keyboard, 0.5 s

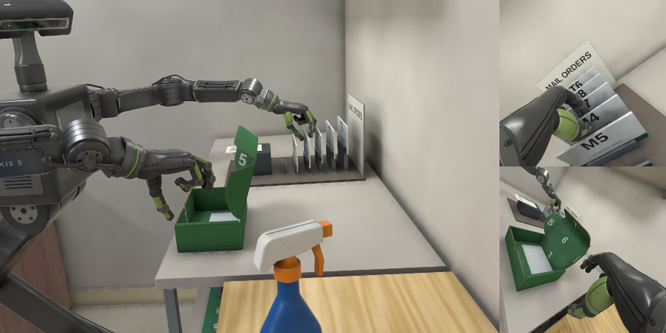R -135 292 781, 29 92 25, 73 -38 57, 76, tips 15 1 124, 24 92 125, 7 92 126, -10 40 66, -21 39 60. L 154 336 1402, 35 94 -2, -94 35 3, 15, tips 15 -32 124, 23 -62 126, 6 -62 125, -10 -40 66, -22 -39 60. Base. Camera 1272, -2 29 96, 100 7 0

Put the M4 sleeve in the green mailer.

L> d1 f4 x10 thumb 0 -5 0 index 0 6 0 middle 0 5 0
